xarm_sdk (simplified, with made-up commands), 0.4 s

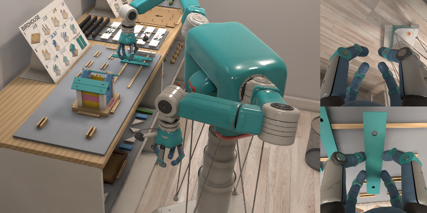R 284 -509 102, 5 7 -100, 98 20 6, 35, tips 0 -24 123, 26 0 123, 0 25 123, -25 0 123. L 387 359 216, 0 0 -100, 70 -72 0, 26, tips 0 19 123, 20 0 123, 0 -20 123, -20 0 124. Base. Camera 743 1270 1083, -28 -78 -57, -95 31 4
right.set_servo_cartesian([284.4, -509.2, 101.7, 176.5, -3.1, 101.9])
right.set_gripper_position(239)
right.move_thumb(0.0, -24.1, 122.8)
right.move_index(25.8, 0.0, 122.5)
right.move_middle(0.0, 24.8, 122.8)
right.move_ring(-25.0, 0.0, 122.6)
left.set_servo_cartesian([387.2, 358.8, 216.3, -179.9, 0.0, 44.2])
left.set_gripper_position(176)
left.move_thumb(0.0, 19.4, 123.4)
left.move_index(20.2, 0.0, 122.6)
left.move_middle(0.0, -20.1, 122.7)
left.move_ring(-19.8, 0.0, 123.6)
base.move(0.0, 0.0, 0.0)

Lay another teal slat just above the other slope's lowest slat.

right.set_servo_cartesian([351.2, -439.6, 156.8, 170.3, -9.1, 102.6])
right.set_gripper_position(139)
right.move_thumb(0.0, -14.3, 118.7)
right.move_index(12.0, 0.0, 117.3)
right.move_middle(0.0, 9.9, 116.7)
right.move_ring(-10.9, 0.0, 117.5)
left.set_servo_cartesian([387.3, 358.8, 216.3, -179.9, 0.1, 44.2])
left.move_index(20.3, 0.0, 122.6)
left.move_middle(0.0, -21.0, 123.2)
left.move_ring(-20.2, 0.0, 123.4)
